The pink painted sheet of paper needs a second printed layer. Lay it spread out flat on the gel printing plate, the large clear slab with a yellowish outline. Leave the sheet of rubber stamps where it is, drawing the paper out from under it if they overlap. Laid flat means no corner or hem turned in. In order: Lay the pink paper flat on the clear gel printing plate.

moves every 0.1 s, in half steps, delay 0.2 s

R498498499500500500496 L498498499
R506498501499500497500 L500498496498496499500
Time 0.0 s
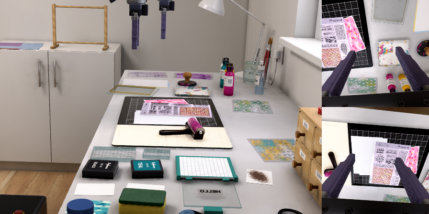C515 R480561663500600500501500600080e455498662 L504561740500600500501500600080e479498741

R521498504502498492487 L500498491496488500500
R545496510501496485500 L503498481491474500500
R570494514501496476483 L507496470487458502500
R587490519502496470500 L510496463484448505500
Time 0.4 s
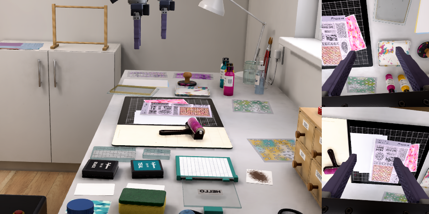C515 R483561663503600501500499600069e456498662 L505561739500600498495502600080e479498741

R595484520502494465489 L512494459481444506500
R598480520502494465500 L511492458480442508500
R598476520502494465490 L509490457481442510500
R596472519500494466500 L511488458481442510500
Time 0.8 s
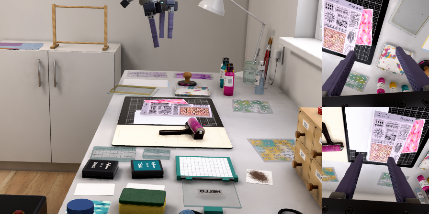C515 R501559667524597502496499600047e460498664 L507560731499599486460512591080e482498740

R592468519500494466496 L511488458482444513500
R576470515500496473500 L511486458481444515500
R554476510501496480500 L512484456480444517500
R529484506499498488500 L512484456481444519500
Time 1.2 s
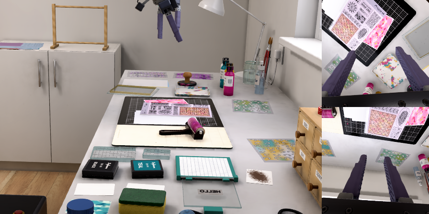C515 R519555670543590504492500600034e467498667 L509559724499597475430517569080e484498740

L509482457480444521500
L508482459482448522500
L510480460482450522500
L509482466485458519500
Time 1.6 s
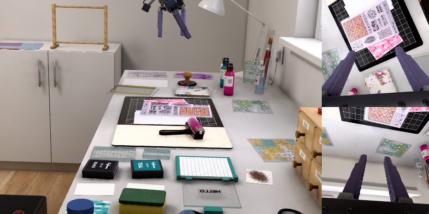C515 R526552672551586504491500600034e469498668 L512556714499592460405512529080e487498739

L505486478490470515500
L500490487494484508500
hold
hold
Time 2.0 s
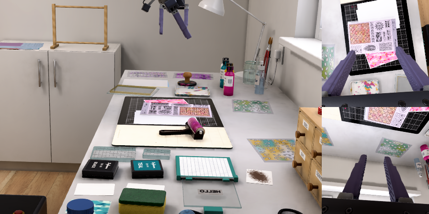C515 R526552672551586504491500600034e469498668 L514553708499588452400501503080e489498739

hold
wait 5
R500502500 L497502501
R500510500e501514498 L497510501e502514501
R498522499e499526497 L497522501e502526501
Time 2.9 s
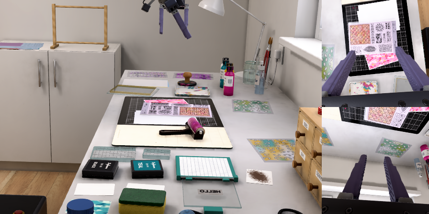C515 R526552672551586504491500600034e469498667 L514553708499587452400500502080e489498739

R498532499e498536499 L498532499e502536501
R497542501e501542498 L498542499e501542498
R497550501e503546499 L498550499e502546496
R497558501e507548499 L498558499e502548492
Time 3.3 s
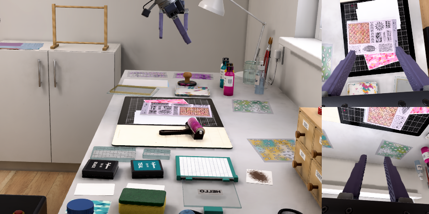C515 R526558672551586504491500600034e469503667 L513559708499587452400500502080e489503739

R498556499501500498500e507548499 L498556499e503548495
R500554500e504548500 L498554499497500501500e502548496
R498552499e500546500 L497552501e502546501
R498554499e502546501 L497554501e501546498
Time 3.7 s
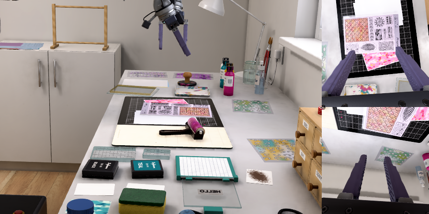C515 R526568672550587505491500600034e470512668 L514569708499588453400500502080e489512738

R498554499e502548501 L499554502e500548500
R498552499e502546501 L500552500e501546498
R497552501e500546500 L498552499e500546500
R497552501e500548500 L498552499e500548500
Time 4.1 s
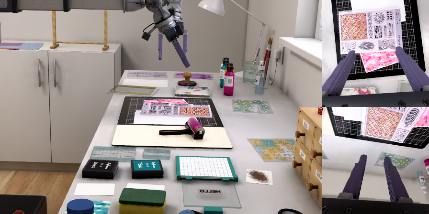C515 R526578672550587505491500600034e470522667 L514579708499588453400500502080e489522738

R499552502e502548501 L497552501e500548500
R500552500e502548501 L497552501e500548500
R498554499e503546499 L497554501e501546498
R498552499e500548500 L500552500e501548498
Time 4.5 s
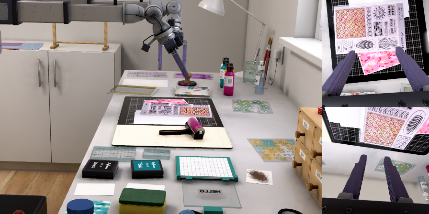C515 R526588672550587505491500600034e470532667 L513589708499588453400500502080e489532738

R498554499e502548501 L500554500e501548498
R498554499e502548501 L498554499e500548500
R497552501e500548500 L498552499e500548500
R497552501e502548501 L498554499e500548500
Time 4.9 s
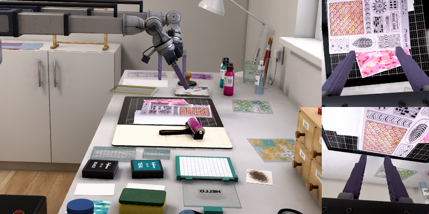C515 R526598672550587505491500600034e470542667 L514599708499588453400500502080e489542738

R497552501e502546501 L499552502e500546500
R500552500e502548501 L497552501e500548500
R500546500e498548499 L498546499e500548504
R498536499e494544499 L498536499e501544507
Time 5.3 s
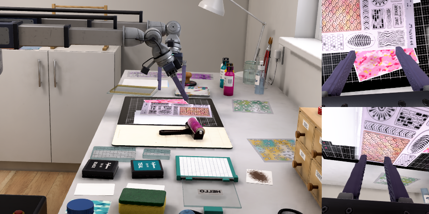C515 R526608672550587505491500600034e470552667 L514609708499588453400500502080e489552738

R498524499e494530499 L499524502e502530505
R498510499e498514499 L499510502e501514503
L498500499
L498496499
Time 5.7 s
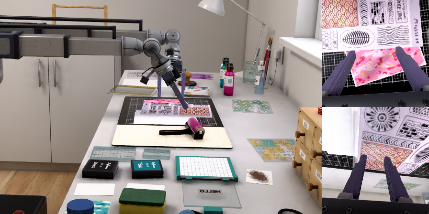C515 R526615672551586505491500600034e469561667 L513616708499587451400500502080e489561739

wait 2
R497502501500500504500 L500502500504500500500
R497508501498500508500 L498506499509500500500
R500514500499500515500 L498512499516500499500
R500518500499500520500 L497516501521500499500
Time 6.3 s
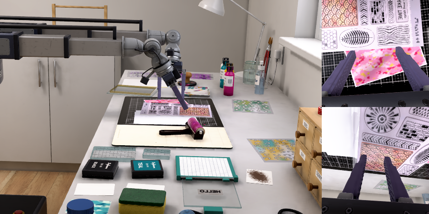C515 R526616672550587505491500600034e469561667 L514617708499588453400500502080e489561738

R500514500499500520500 L498514499519500499500
R498510499498500512500 L500508500514500498500
R497502501499500506500
L500502500
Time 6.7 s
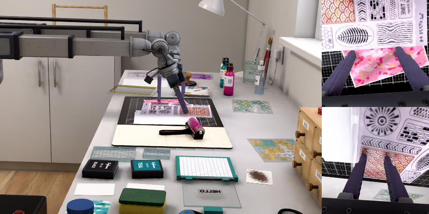C515 R526619672539592504491500600034e476562668 L513620708499593464400500502080e489562732

hold
hold
L499500506500506500500
L501500516500512500500
L503502529501520498500
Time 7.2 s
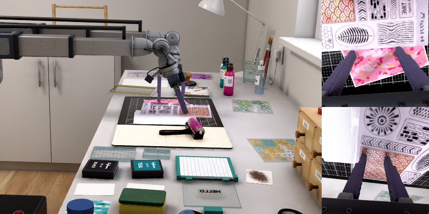C515 R526619672538593503491500600034e478561668 L513620708499594466400500502080e489561731

L504502540503526499500
L504502549502526501500
L504500554500524500500
L491500547500516500500
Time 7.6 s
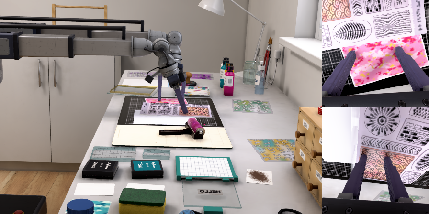C515 R526619672538593503491500600034e478561668 L513620712495594466401500514080e492561734

L478502538501510498500
L458502525503506499500
L440500516
L426500509
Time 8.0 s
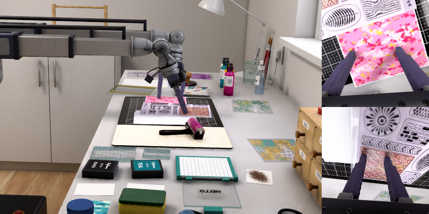C515 R526619672538593503491500600034e478561668 L512620721491594467404500526080e493561742

L419500505
L412500504
L408500504
L402500505
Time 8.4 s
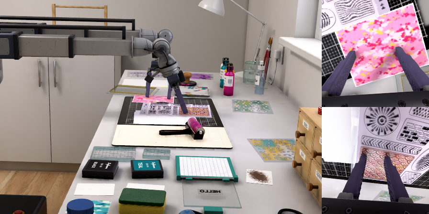C515 R526619672538593503491500600034e478561668 L499620723491594467404500528080e480561743

L404500506500502500500
L408500508
L418500507500502500500
R500496500501500494500 L436498505497502501500
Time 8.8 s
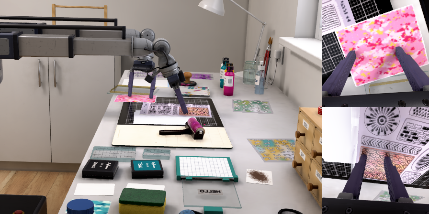C515 R526619672538593503491500600034e478561668 L480620724491594467404500528080e461561744

R498488499502500488500 L458494503494502503500
R489478494502502479500 L478486502486502506500
R475472487501504476506 L488476501478504504500
R450476471500506482500 L487472504473508495500
